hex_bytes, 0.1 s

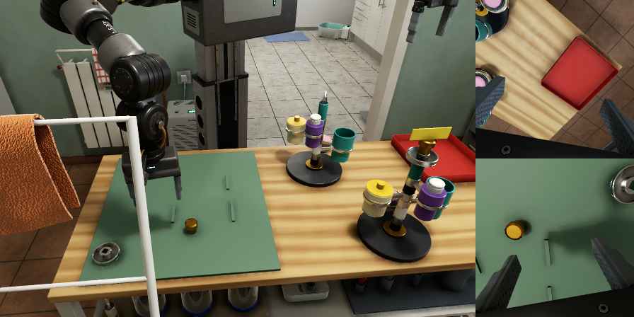R -182 518 578, -1 100 5, -97 1 -24, 82. L 493 254 915, 0 100 0, 87 0 50, 110. Base. Camera 647, 0 58 81, 100 0 0

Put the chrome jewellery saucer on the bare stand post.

84290E8787FA82B817403800800800800800800000800800800
